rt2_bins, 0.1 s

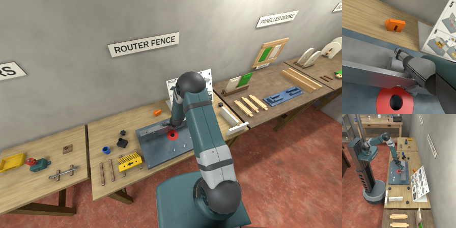R 527 79 64, -26 19 -95, 94 -19 -29, 0, tips 65 96 79, 22 49 87, 5 45 82. Base. Camera 15 160 925, 62 -11 -78, -17 -99 0

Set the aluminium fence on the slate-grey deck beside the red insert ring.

0 129 125 128 127 126 126 255 128 128 128 128 128 128 128 128 128 128 128 128
